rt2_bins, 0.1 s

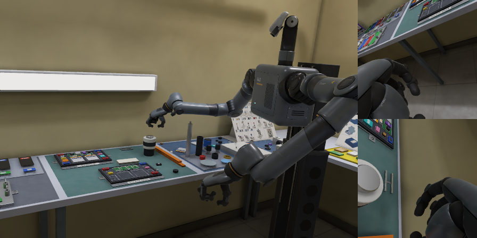R 536 -527 146, -2 -35 -94, 97 -22 6, 12, tips 17 26 108, 26 66 109, 6 44 74, -13 40 67. L 438 339 100, 1 0 -100, -84 55 -1, 16, tips 17 -24 108, 26 -69 109, 6 -44 75, -13 -40 66. Base. Camera 765 1242 588, -20 -96 -21, -98 19 8

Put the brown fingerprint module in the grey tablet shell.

0 121 115 119 124 126 143 222 128 128 128 128 128 128 128 128 128 128 128 128 128 128 128 128 128 128 212 128 128 128 128 128 128 128 128 128 128 128 128 128 128 128
